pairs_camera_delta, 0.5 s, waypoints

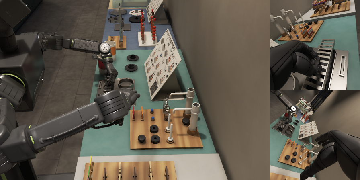R -33 61 852, 9 57 82, 23 -81 54, 81, tips 13 -10 103, 18 89 104, 3 90 105, -11 90 102, -24 88 86. L -159 -38 1555, -24 92 30, -69 -38 62, 9, tips 13 -29 104, 20 -50 105, 5 -50 105, -9 -35 48, -18 -35 43. Base. Camera 957, -1 -81 -58

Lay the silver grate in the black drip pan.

R: position x=+0 y=+0 z=+0 thumb thumb_x=+0 thumb_y=+0 thumb_z=+0 index index_x=+0 index_y=+0 index_z=+0 middle middle_x=+0 middle_y=+0 middle_z=+0 ring ring_x=+0 ring_y=+0 ring_z=+0 little little_x=+0 little_y=+0 little_z=+0 | L: position x=+3 y=-3 z=+24 rotation rx=+0.3 ry=+0.2 rz=-0.1 grip=-9 thumb thumb_x=+1 thumb_y=-11 thumb_z=-3 index index_x=-1 index_y=+5 index_z=-2 middle middle_x=-1 middle_y=+5 middle_z=-3 ring ring_x=+0 ring_y=+0 ring_z=+0 little little_x=+0 little_y=+0 little_z=+0
